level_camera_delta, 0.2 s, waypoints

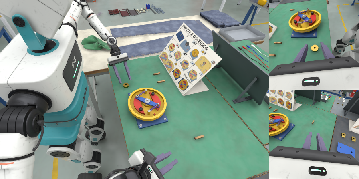R 133 578 151, 67 60 43, 54 0 -84, 21. L -64 685 663, 33 64 -69, -90 0 -43, 58. Base. Camera 735, 0 76 65, 100 0 0

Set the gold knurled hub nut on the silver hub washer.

R500500500 L503513495500500500500 B500500500
